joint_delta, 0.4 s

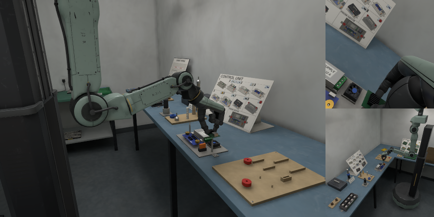R joints -15 -10 114 -9 -64 13, 513 105 913, 7 0 -100, 100 5 7, 6, tips 19 38 148, 21 73 150, 8 54 76, -13 52 68. Torso joints 783. Base. Camera 121 -662 1255, 22 93 -27, 97 -25 -5

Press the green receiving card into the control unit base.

R327538471399428673494t502519494i503481494m500500500r500500500 B500500500
